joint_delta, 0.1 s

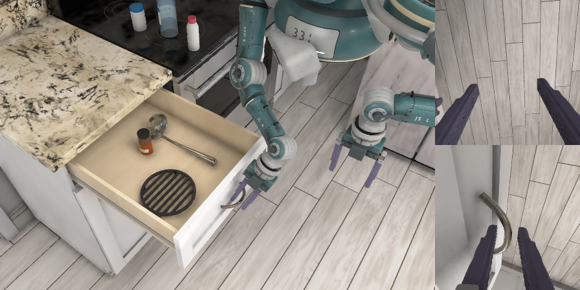R joints 32 -7 -73 54 3 -81 65, 337 -41 54, 34 -31 -89, 2 95 -32, 28. L joints 62 64 -80 137 70 -88 72, 225 200 237, 0 0 -100, 0 100 0, 80. Torso joints 681. Camera 883 273 999, -54 -39 -75, -57 82 -1

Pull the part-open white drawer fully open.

R499500500504499496501501
